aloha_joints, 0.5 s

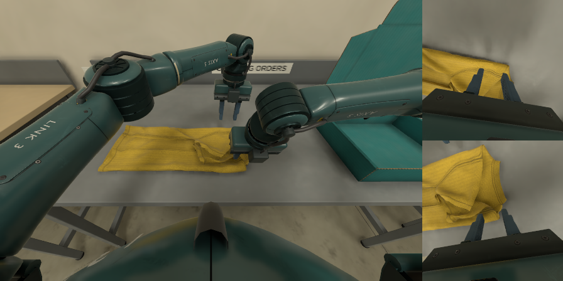R joints 103 38 -95 133 -101 85 96, 369 -94 64, 35 4 -93, 1 -100 -4, 40. L joints 97 -11 -93 41 -82 96 -128, 543 -61 71, -4 5 -100, 0 -100 -5, 39. Torso joints 290. Base. Head 0 45. Camera 111 0 380, 71 0 -71, 0 -100 0
[1.699, -0.192, -1.627, 0.707, -1.434, 1.678, -2.240, 0.36, 1.799, 0.655, -1.661, 2.328, -1.769, 1.482, 1.684, 0.36, 0.290, 0.000, 0.000, 0.000, -0.001, 0.787]

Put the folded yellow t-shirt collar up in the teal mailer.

[1.654, -0.380, -1.649, 0.462, -1.454, 1.659, -2.298, 0.36, 1.765, 0.731, -1.688, 2.367, -1.826, 1.451, 1.658, 0.36, 0.290, 0.000, 0.000, 0.000, -0.001, 0.787]
